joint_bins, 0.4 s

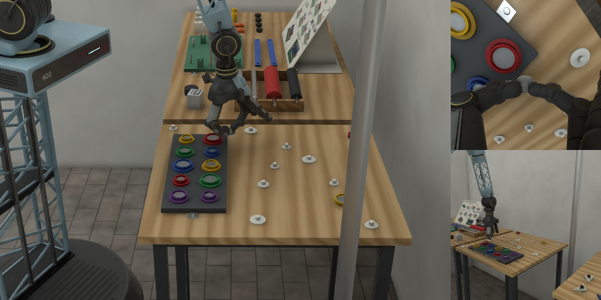R joints -18 41 7 122 -10 14 -31, 558 240 52, 3 6 -100, 42 90 7, 7, tips 0 -18 158, 30 116 164, 0 13 160, -30 119 162. Torso joints 618. Camera 1299 -1281 934, -39 78 -49, 90 44 0

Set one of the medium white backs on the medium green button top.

138 116 117 166 149 99 155 7 128 128 128 128 128 128 128 128 128 128 128 128 128
